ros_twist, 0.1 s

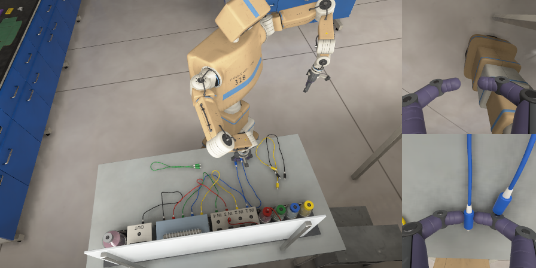R 261 -257 -1, -10 9 -99, -68 -74 0, 11, tips 0 -14 130, 0 13 131. L 337 294 171, -13 -3 -99, 24 -97 0, 21, tips 0 19 130, 0 -19 131. Base. Camera 607 -859 1312, -41 38 -83, 77 64 -9

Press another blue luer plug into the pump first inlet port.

right_twist: {linear: {x: 0.000, y: 0.000, z: 0.000}, angular: {x: 0.00, y: 0.00, z: 0.00}}
right_gripper: {position: 0.000}
right_thumb: {thumb_x: 0.000, thumb_y: -0.004, thumb_z: -0.019}
right_index: {index_x: 0.000, index_y: -0.020, index_z: -0.027}
left_twist: {linear: {x: 0.000, y: 0.000, z: 0.000}, angular: {x: 0.00, y: 0.00, z: 0.00}}
left_gripper: {position: 0.022}
left_thumb: {thumb_x: 0.000, thumb_y: 0.000, thumb_z: 0.000}
left_index: {index_x: 0.000, index_y: 0.000, index_z: 0.000}
cmd_vel: {linear: {x: 0.000, y: 0.000}, angular: {z: 0.00}}
